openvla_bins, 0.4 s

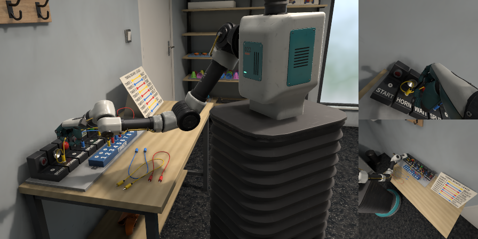R -445 97 1126, -37 86 36, -89 -44 13, 11, tips 17 28 106, 18 65 107, 6 44 74, -10 40 66, -21 39 59. Base. Camera 1307, -3 -94 -34

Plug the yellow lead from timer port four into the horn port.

126 127 128 171 89 123 31 128 128 128 128 128 128 128 128 128 128 128 128 128 128 128 128 128 128
